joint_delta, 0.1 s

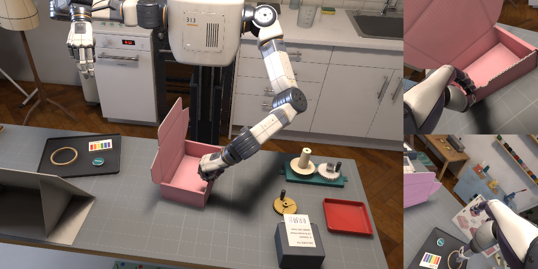R joints 93 87 -64 127 89 -75 27, 440 -328 1256, 8 3 -100, 96 26 9, 96, tips 15 -12 123, 24 105 124, 6 106 125, -10 40 66, -21 39 59. L joints 49 23 -47 72 81 -83 -69, 567 91 932, 0 0 -100, 17 99 0, 0, tips 16 -42 121, 23 -55 123, 6 -55 124, -10 -40 63, -21 -40 56. Torso joints 802. Base. Camera 1390 142 1802, -77 -8 -63, -13 99 2

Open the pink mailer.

R500500500499500500499500t500500500i499500500m500500500r500500499l500500500 L458538516586467549617500t502484494i499505498m499514494r500500497l500500498 B500500500
